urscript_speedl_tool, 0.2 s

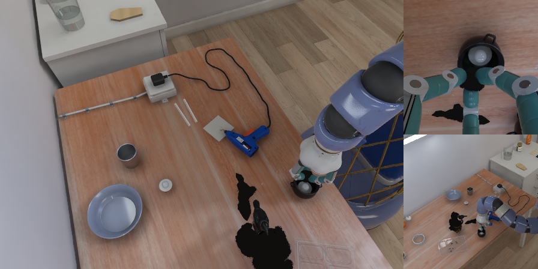R 238 654 286, 0 100 0, -22 0 -98, 12, tips 0 -14 147, 13 7 146, -12 7 146. Camera 738, -3 85 53, 100 4 0

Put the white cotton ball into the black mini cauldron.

speedl(in_tool([0.015, 0.002, 0.035, 0.00, 0.00, 0.00]), a=5)
rq_move(236)
set_thumb([0.000, 0.000, 0.000])
set_index([0.000, 0.000, 0.000])
set_middle([0.000, 0.000, 0.000])
